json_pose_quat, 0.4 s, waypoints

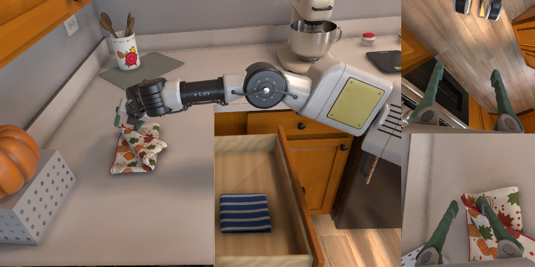R 549 -1010 977, -1 -69 -73, -73 50 -46, 54. L 434 -19 902, 0 0 -100, 0 100 0, 124. Camera 895 -177 1561, -50 -61 -61, -73 68 -8
{"right": {"position": [0.549, -1.010, 0.977], "rotation": [0.151, 0.371, -0.852, 0.337], "gripper": 0.054}, "left": {"position": [0.434, -0.019, 0.902], "rotation": [0.001, 0.000, -1.000, 0.000], "gripper": 0.124}}

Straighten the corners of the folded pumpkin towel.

{"right": {"position": [0.524, -0.969, 0.995], "rotation": [0.151, 0.393, -0.848, 0.320], "gripper": 0.051}, "left": {"position": [0.434, -0.019, 0.903]}}
